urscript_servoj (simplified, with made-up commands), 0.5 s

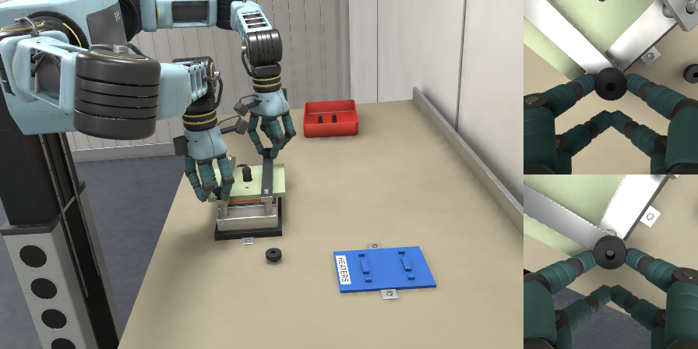R joints 90 53 -107 141 77 -80 147, 291 -142 96, 0 0 -100, 54 -84 0, 21, tips 17 -18 130, 19 18 131, -19 5 126, -19 -5 126. L joints 84 31 -97 109 -98 83 -145, 405 60 96, 0 0 -100, -71 70 0, 21, tips 20 19 130, 19 -19 131, -19 -4 126, -19 6 126. Torso joints 779. Base. Camera 459 -1001 530, -7 90 -42, 99 4 -9
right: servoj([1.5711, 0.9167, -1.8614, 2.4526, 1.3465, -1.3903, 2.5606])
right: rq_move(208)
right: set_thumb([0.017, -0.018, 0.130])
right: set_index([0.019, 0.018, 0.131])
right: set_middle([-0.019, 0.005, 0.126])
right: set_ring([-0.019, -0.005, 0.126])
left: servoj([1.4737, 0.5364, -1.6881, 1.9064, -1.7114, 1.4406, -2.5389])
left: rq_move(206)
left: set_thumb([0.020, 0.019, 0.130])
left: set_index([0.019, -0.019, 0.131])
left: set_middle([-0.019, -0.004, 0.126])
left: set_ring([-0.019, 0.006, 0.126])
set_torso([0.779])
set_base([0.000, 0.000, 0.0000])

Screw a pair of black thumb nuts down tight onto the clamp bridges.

right: servoj([1.5678, 0.8802, -1.8540, 2.4346, 1.3484, -1.3912, 2.8661])
right: rq_move(251)
right: set_thumb([0.019, 0.004, 0.121])
right: set_index([0.019, -0.014, 0.114])
right: set_middle([-0.019, -0.012, 0.116])
right: set_ring([-0.019, 0.013, 0.116])
left: servoj([1.4805, 0.5205, -1.6926, 1.8708, -1.6970, 1.4321, -2.8412])
left: rq_move(245)
left: set_thumb([0.019, -0.003, 0.120])
left: set_index([0.019, 0.015, 0.113])
left: set_middle([-0.019, 0.013, 0.115])
left: set_ring([-0.019, -0.012, 0.116])
set_base([0.000, 0.000, -0.0004])
